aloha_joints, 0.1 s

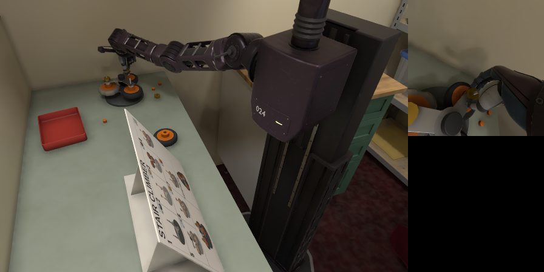R joints 12 62 46 37 -5 -77 62, 167 -779 103, 1 0 -100, -58 -81 -1, 23, tips 13 21 104, 20 57 105, 6 57 105, -8 34 55, -18 33 50. Torso joints 707. Base. Camera 629 372 746, -47 -60 -65, -80 61 2
[0.218, 1.090, 0.803, 0.649, -0.090, -1.351, 1.074, 0.29, 0.013, 0.021, 0.104, 0.020, 0.057, 0.105, 0.006, 0.057, 0.105, -0.008, 0.034, 0.055, -0.018, 0.033, 0.050, 0.707, 0.000, 0.000, 0.000]

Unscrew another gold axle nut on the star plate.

[0.133, 1.065, 0.872, 0.731, -0.043, -1.336, 0.977, 0.08, 0.013, 0.026, 0.104, 0.020, 0.054, 0.105, 0.005, 0.056, 0.105, -0.008, 0.034, 0.054, -0.018, 0.033, 0.050, 0.707, 0.000, 0.000, 0.000]
